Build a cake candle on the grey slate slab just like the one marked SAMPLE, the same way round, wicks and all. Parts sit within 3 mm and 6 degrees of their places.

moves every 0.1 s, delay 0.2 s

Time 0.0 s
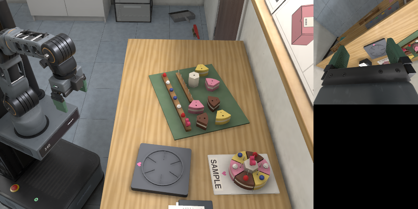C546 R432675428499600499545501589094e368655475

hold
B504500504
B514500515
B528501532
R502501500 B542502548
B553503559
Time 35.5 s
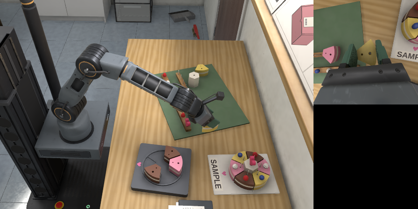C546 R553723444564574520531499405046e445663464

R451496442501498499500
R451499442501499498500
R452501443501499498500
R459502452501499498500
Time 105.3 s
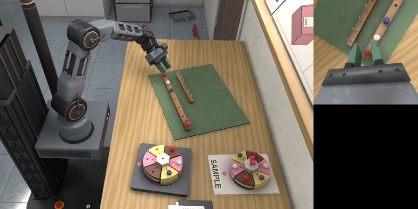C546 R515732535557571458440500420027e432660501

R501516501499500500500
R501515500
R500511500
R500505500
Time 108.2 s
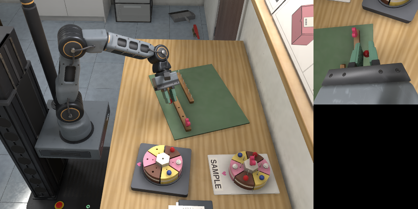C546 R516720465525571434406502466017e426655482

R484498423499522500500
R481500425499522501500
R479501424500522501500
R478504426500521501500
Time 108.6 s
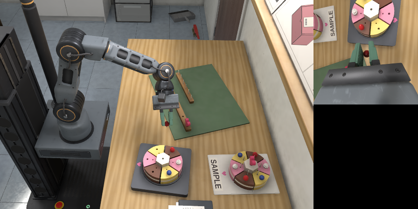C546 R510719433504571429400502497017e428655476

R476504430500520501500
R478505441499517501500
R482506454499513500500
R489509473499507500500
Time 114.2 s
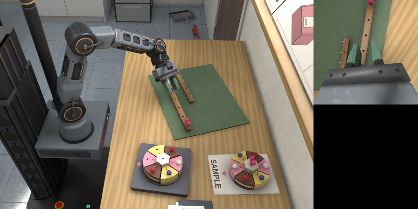C546 R520729497539570440417500445027e433658490

R502503510
R501501503
hold
hold
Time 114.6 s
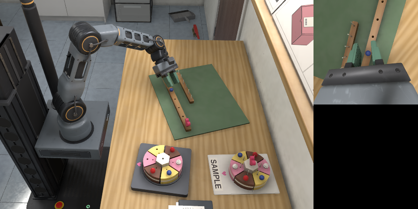C546 R522732508544571445421500438027e435659494

hold
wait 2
R500504500
R499509499499500500500
R499514499
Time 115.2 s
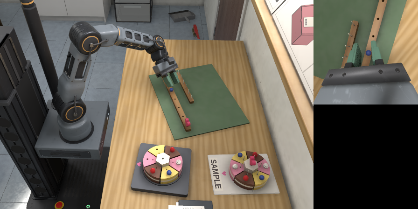C546 R522732508544571445421500438027e435659494

R500516500
R500515500
R500512500
hold
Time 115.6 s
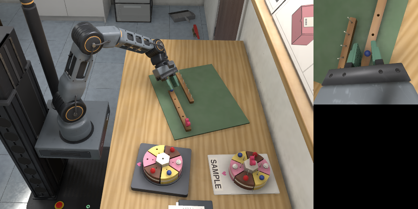C546 R522739508544570444421500438027e438661496

R500501500
hold
R500500500
R500500500500500500488
hold
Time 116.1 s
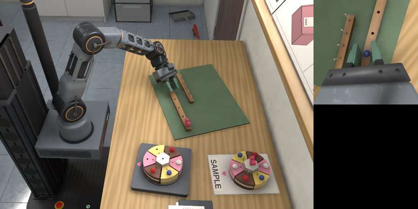C546 R521740508544570444421500438027e438661496

hold
hold
R500499500
R500495500
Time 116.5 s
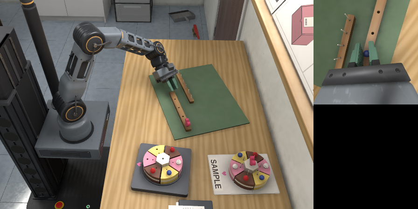C546 R521740508544570444421500438017e438661496

R500491500
R500486499
R500485496500501500500
R498486486500503500500
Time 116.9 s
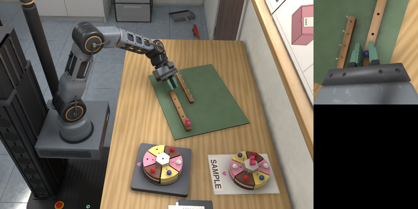C546 R521738508544570444422500438017e437661496

R497488474500506499500
R494488456500510499500
R491486442500514499500
R488486432501516500500
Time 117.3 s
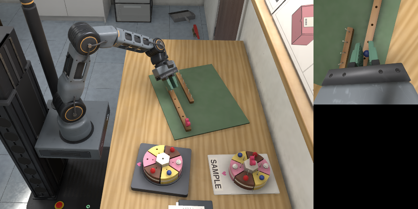C546 R521732500541570442418501443017e435659492

R487487428501518500500
R486490427500519499500
R484492427499520499500
R482494427499521500500
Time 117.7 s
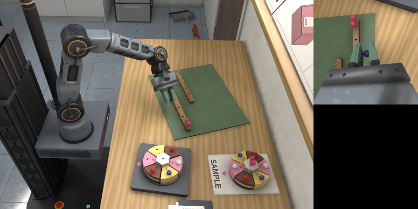C546 R516727472527571435407502464017e429656484

R481496428500521501500
R481499429500522501500
R481501432500521501500
R482502440499518501500
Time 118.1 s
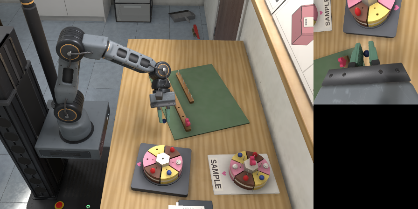C546 R508724442507571430400502492017e427655478

R485503452499514501500
R491502471500509501500
R496502485500505501500
R498500495
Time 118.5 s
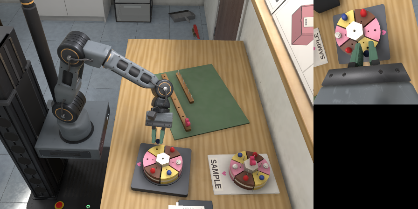C546 R501725419489571430401500516017e430656473

R500500498
hold
hold
hold
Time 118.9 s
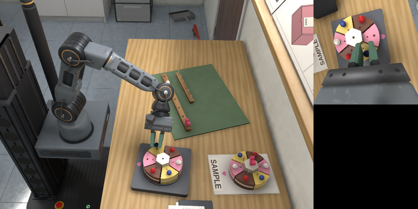C546 R500726417487571431402500518017e431656471

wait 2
R500501501
R500503501499501500500
R500505501
R501506500
R500505500
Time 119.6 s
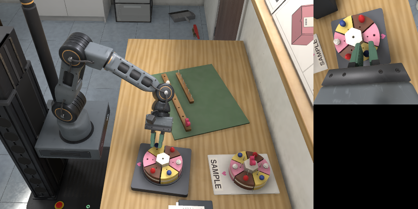C546 R500726417486570430402500519017e432656471

R500505500
R500506500
R500506500
R500504500
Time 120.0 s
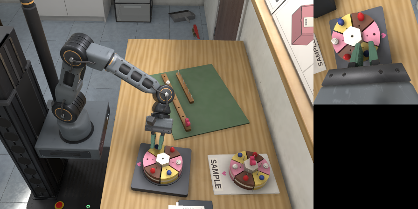C546 R501729417486570430402500519017e433657471

R500502500
hold
hold
R500500500500500500511
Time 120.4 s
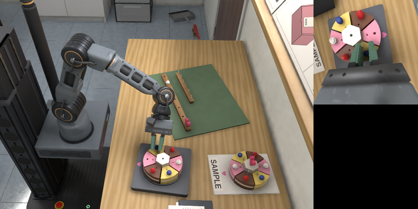C546 R501730417486570430402500519017e434657471

hold
hold
hold
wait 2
R500499500
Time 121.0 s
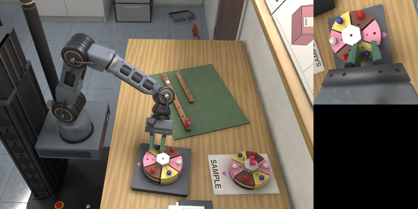C546 R501730417486570430402500519028e434657471

R500495500
R500491500
R500486501500499500500
R501485503
R504487512500496499500
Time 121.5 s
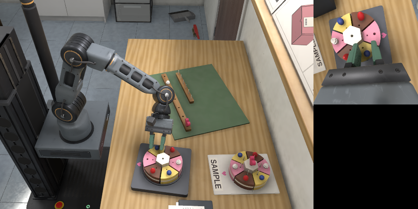C546 R501728417486570430402500519028e433657471

R508492523500492499500
R512495540500486499500
R517496554500481499500
R518497565500478499500
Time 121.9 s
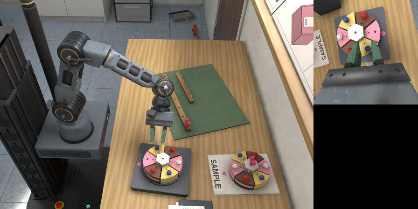C546 R502723422491570429401501513028e430656473

R518499570500476499500
R517501572500476499500
R515503572501476499500
R514506573501476500500
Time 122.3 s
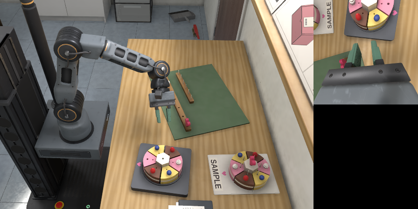C546 R509722447513570430401502483028e424654478

R512507573501477501500
R511509573500478501500
R509511574500478501500
R506514572500479501500
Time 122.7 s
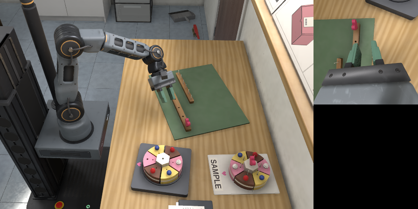C546 R515724477536570438412502452028e424654482

R505515569500481501500
R503514560500484501500
R502512548501487501500
R501508530501492501500
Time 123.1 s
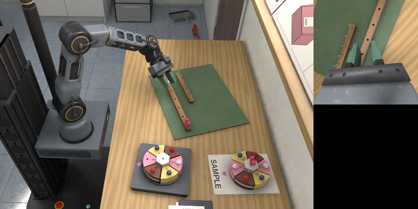C546 R518729510553570452432500427028e429657492

R501504516500496500500
R500502506
hold
hold
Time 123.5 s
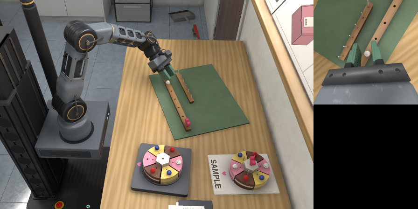C546 R518732521556571457440500420028e431658495

hold
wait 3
R501504500
R501508500
R500514500
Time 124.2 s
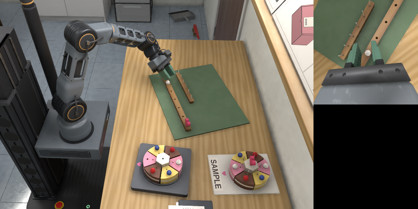C546 R518732522557570457440500420028e431658495

R500516500
R500515500
R500511500
R500506500
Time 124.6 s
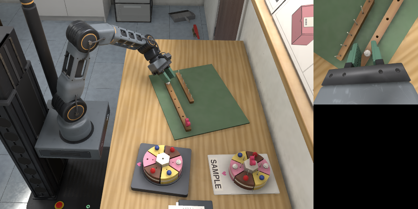C546 R518737522557570457440500420028e433659497

hold
hold
hold
R500500500500500500489
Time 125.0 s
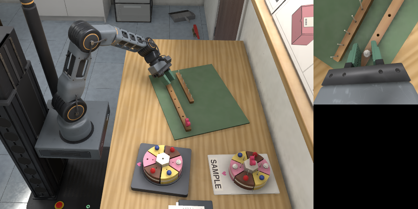C546 R519740522557570457440500420028e434660498

hold
hold
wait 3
R500497500
R500493500
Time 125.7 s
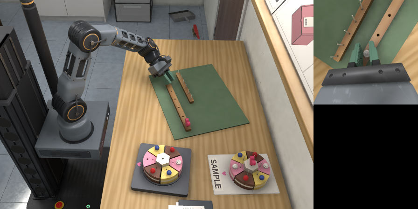C546 R519740522557570457440500420018e434660498

R500488499
R500485498
R500484492500502500500
R501487481500504499500
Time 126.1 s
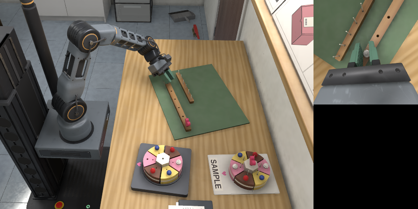C546 R519738522557570457440500420018e433659497

R501488465500508499500
R500486449501513499500
R498484436501516499500
R496484430500518499500
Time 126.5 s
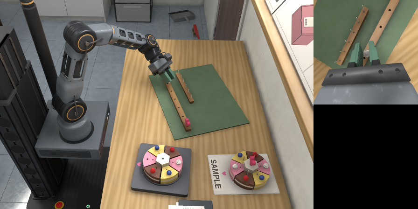C546 R519732514555570454435501424018e430657493

R494486428500520499500
R491487427500521499500
R488488427500521499500
R485490427500522500500
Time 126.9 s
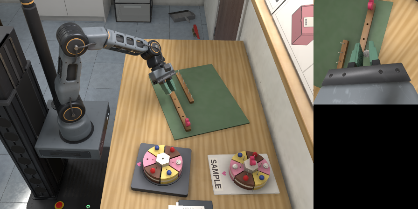C546 R517726486543570443418503442018e425655484

R483493428500522500500
R481494429500523500500
R478495429500523501500
R475497429500523501500
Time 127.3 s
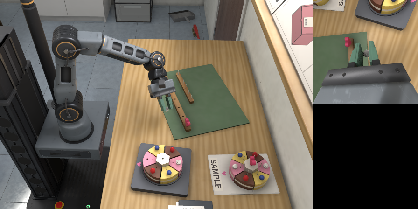C546 R512722456524570433405504470018e422654479

R473500431500523501500
R472502434500523502500
R474503443500521502500
R478503455500516502500
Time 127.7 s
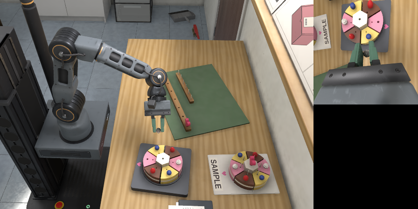C546 R501720427501571430400503502018e423654475

R485505470499511501500
R493509485499506501500
R498511495
R500510499
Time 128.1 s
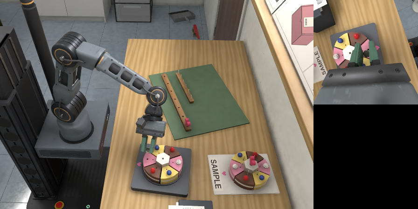C546 R492722407482571432403500525018e427655470

R500507499
R500503500
hold
hold
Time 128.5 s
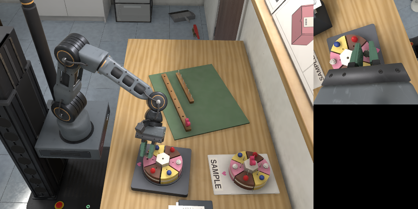C546 R492726406481571432404500527018e429656469

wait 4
R500501500500500500497
R500503500
R500504500
R500505500
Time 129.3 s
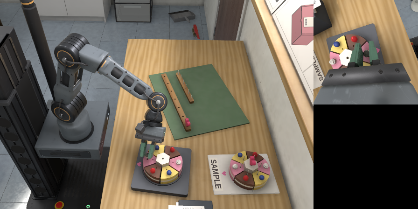C546 R491726406481571432404500527018e429656469

R500506500
R500506500499500500500
R500505500
R500505500
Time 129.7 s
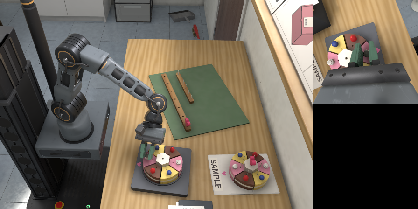C546 R491728406481571432404500527017e430656469

R500505500
hold
hold
hold
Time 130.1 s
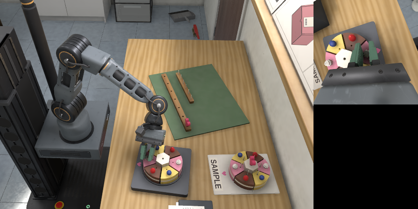C546 R491730406481570431404500527017e431656469

R500500500500500500509
hold
hold
hold
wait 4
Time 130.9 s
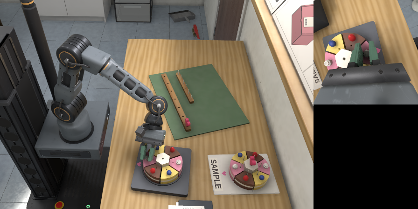C546 R491730406481570431404500527023e431656469

R500497500
R500493500
R500488500
R500483501
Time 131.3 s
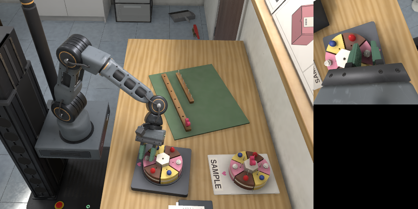C546 R491730406481570431404500527026e431656469

R503483505500498500500
R508487512500496500500
R515492524500492500500
R524495538500487500500
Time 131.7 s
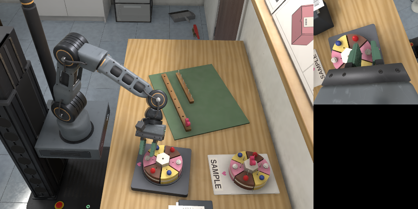C546 R493723408483570431403500524026e428655470

R531496550501483500500
R536498558501480500500
R537499561500480500500
R538502563500480500500
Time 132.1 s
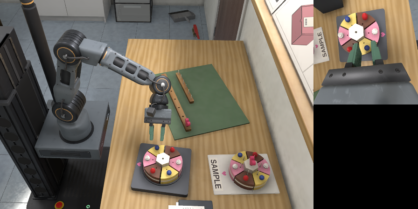C546 R503721424496570429400500506026e427655473

R538504562501481500500
R537506562501482500500
R537508563501482500500
R536510563500483500500
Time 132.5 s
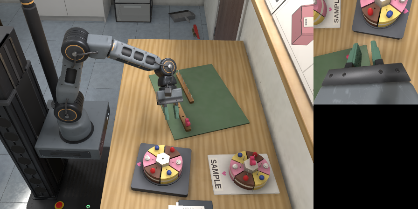C546 R518722450515570431402500479026e431656478

R535511561500485500500
R535513562501486500500
R531514556501488500500
R525513546501490500500
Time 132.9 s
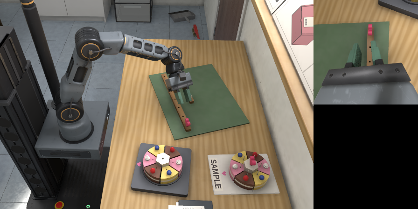C546 R533726476530570436410499457026e440660485

R519510533500493499500
R511506518500496499500
R505502507
R502501502501499500500
